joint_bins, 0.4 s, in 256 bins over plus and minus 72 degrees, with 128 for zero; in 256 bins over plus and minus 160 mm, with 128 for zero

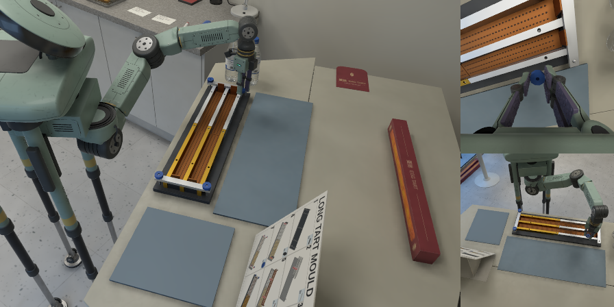R joints -72 117 86 69 65 103 -148, 705 317 108, -1 -2 -100, 54 84 -2, 26. Torso joints 604. Base. Camera 598 -910 933, 5 72 -69, 100 -1 5

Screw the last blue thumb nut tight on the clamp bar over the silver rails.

144 125 141 90 133 131 113 1 128 128 128 128
